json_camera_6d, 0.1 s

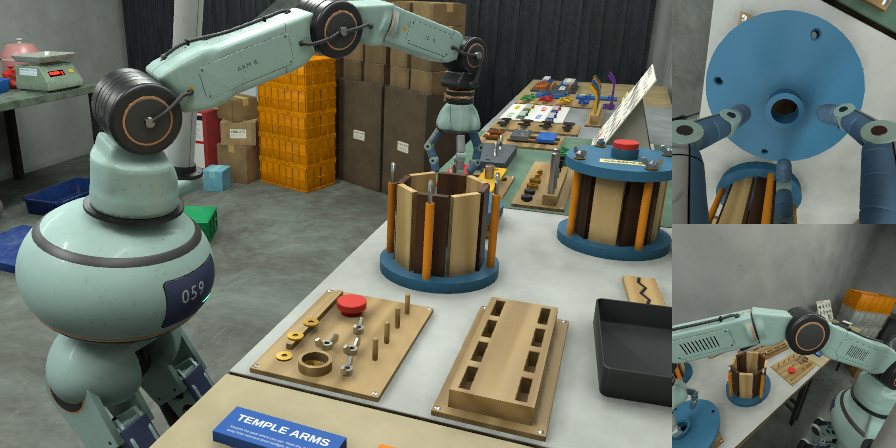R 264 -121 1525, -1 95 33, 86 18 -48, 74, tips 0 -45 147, 39 22 147, -39 22 147. Base. Camera 516, 0 -94 -33
{"arm": {"position": [0.264, -0.121, 1.525], "rotation": [0.510, -0.275, 0.815, 0.860, 0.177, -0.479], "gripper": 0.074, "thumb": [0.000, -0.045, 0.147], "index": [0.039, 0.022, 0.147], "middle": [-0.039, 0.022, 0.147]}, "base": [0.000, 0.000, 0.000]}

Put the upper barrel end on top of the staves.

{"arm": {"position": [0.265, -0.112, 1.528], "rotation": [0.512, -0.282, 0.811, 0.859, 0.175, -0.481], "gripper": 0.074, "thumb": [0.000, -0.045, 0.147], "index": [0.039, 0.022, 0.147], "middle": [-0.039, 0.022, 0.147]}, "base": [0.000, 0.000, 0.000]}
